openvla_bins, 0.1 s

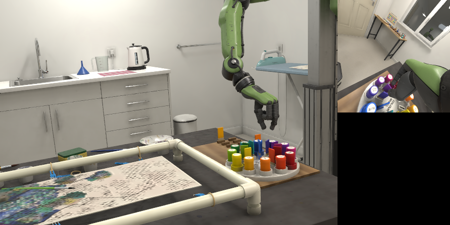R 320 42 1229, 12 98 13, 72 0 -70, 5, tips 15 32 124, 15 61 126, 6 44 74, -10 40 66. Base. Camera 450, -7 -98 -21

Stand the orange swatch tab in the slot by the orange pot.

128 128 143 133 132 122 13 128 128 128 128 128 128 128 128 128 128 128 128 128 128 128
